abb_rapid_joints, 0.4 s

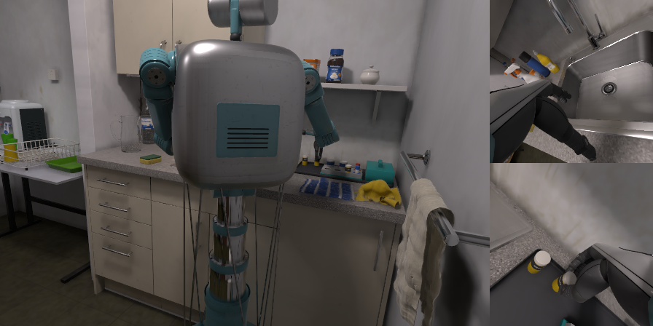R joints 23 36 12 67 19 -62 16, 489 -594 350, 0 0 -100, 80 -60 0, 22, tips 16 28 124, 21 65 125, 4 64 125. L joints 33 -3 -55 106 -7 -105 53, 408 -39 436, 0 0 -100, -100 0 0, 96, tips 15 12 123, 21 -106 124, 4 -106 125. Torso joints 463. Base. Camera -947 229 706, 93 -27 -25, -26 -96 5
T_ROB_R: MoveAbsJ [22.8,36.3,11.7,67.2,18.5,-61.9,16.4], vmax, fine, tool0;
T_ROB_R: g_MoveTo 21.9;
T_ROB_R: Set_thumb [15.6,27.6,124.2];
T_ROB_R: Set_index [20.7,65.1,124.8];
T_ROB_R: Set_middle [3.7,63.9,125.2];
T_ROB_L: MoveAbsJ [32.7,-3.4,-55.2,105.9,-7.4,-105.0,53.1], vmax, fine, tool0;
T_ROB_L: g_MoveTo 96.0;
T_ROB_L: Set_thumb [15.1,11.9,123.1];
T_ROB_L: Set_index [21.2,-105.6,124.3];
T_ROB_L: Set_middle [4.1,-106.2,125.3];
Set_torso [462.7];
Set_base [0.0,0.0,0.0];

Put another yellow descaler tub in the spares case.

T_ROB_R: MoveAbsJ [23.1,39.3,13.3,75.9,20.3,-71.7,17.2], vmax, fine, tool0;
T_ROB_R: g_MoveTo 6.6;
T_ROB_R: Set_thumb [15.8,34.8,122.3];
T_ROB_R: Set_index [21.1,60.3,123.4];
T_ROB_R: Set_middle [4.1,60.6,123.8];
